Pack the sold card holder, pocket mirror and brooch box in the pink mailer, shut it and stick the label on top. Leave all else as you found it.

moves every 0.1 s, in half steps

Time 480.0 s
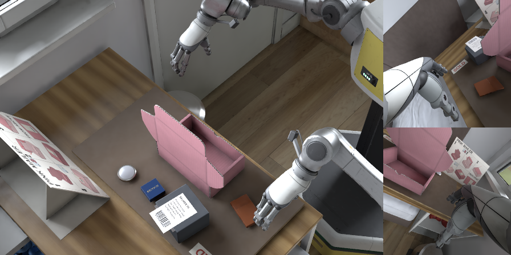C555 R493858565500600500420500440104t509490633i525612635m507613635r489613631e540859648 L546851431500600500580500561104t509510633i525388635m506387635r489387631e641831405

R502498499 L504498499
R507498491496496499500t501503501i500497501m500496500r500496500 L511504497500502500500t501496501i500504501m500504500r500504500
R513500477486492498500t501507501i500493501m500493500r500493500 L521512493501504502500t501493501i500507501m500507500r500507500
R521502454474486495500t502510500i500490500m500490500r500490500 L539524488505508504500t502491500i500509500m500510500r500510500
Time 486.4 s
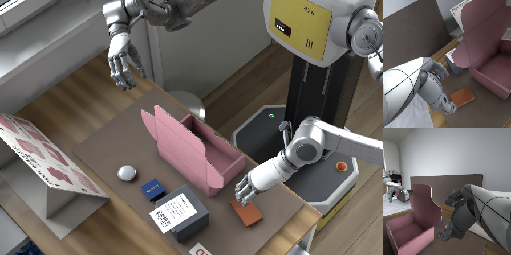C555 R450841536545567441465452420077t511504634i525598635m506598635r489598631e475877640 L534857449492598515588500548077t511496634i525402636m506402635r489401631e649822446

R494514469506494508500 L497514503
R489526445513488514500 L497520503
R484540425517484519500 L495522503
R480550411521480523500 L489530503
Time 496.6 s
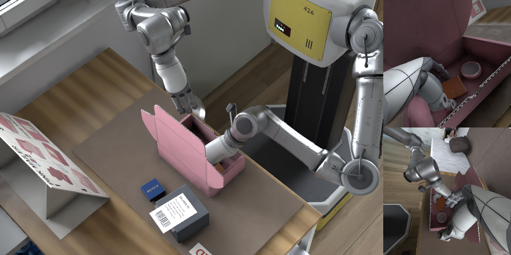C555 R487834517516595528533521408074t511506634i524596635m506596636r489597632e446827597 L502890490492599515587500550057t512488634i525415636m507415634r489415631e608856455

R455390467529478477500e494358440 Lt499505500i500492500m500490501r500492500
R449402446536488483500e511340424 Lt499506500i500492500m500488501r500492500e498502499
R444422432538496490500e534348410 Lt500503500m500488501
R444442426537498496500e560382386 Lt500499500m500490501
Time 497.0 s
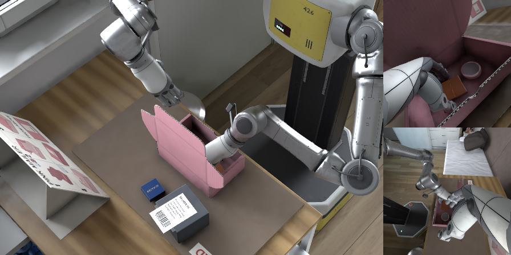C555 R476814508524581553548538421074t511506634i524596635m506596636r489597632e448795581 L502890490492599515587500550071t511493634i525407636m507406635r489406631e608857455

R452474428527496499500e572422385 Lt500499500
R461512433515492500500e575450390 Lt500499500
R464536436506488500500e589470390 Lm499497501
R471562440496488501500
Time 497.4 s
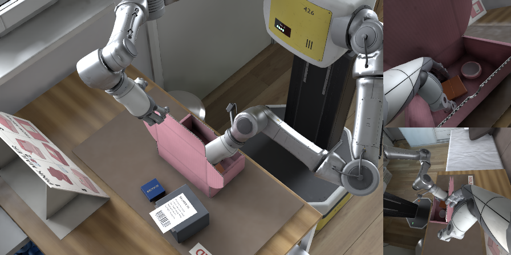C555 R466813493524572566553547430074t511506634i524596635m506596636r489597632e465783558 L502890490491599515587500550071t512492634i525406636m507404635r489406631e608857455

R480590446483488501500
R486612454474490503500 Lm499498500
R490618462468492503500 Lm499499500
R492620469462494504500e459576534 Lm499500500
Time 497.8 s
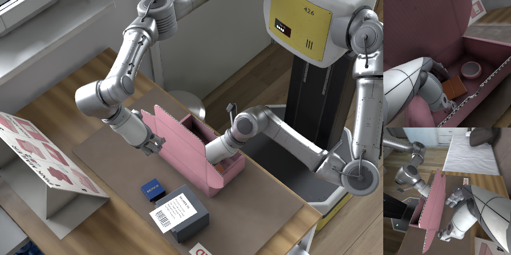C555 R462834481519581555558536427074t511506634i525596635m506596636r489597632e469793551 L502890489491599515587500549071t512492634i525406636m506404635r489406631e608857455

R496620472458498503500e451578548
R499620475457502504500 Lm500500501
R498622477457504504500 Lm500501501
R500616479459504505500
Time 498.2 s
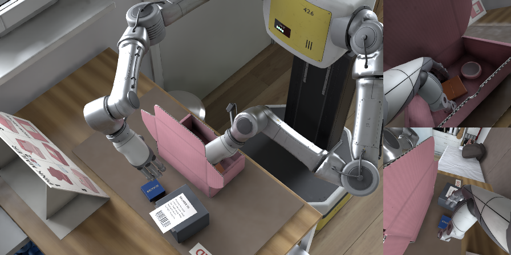C555 R461860473517594529557515419074t511506634i525596635m506596636r489597632e459810562 L502890489491599515587500549071t512492634i525406636m506404635r489406631e608857455

R501608484463504504500 Lm500502500
R501584490474502503500
R502560494484502504500
R504532499 Lm500502501
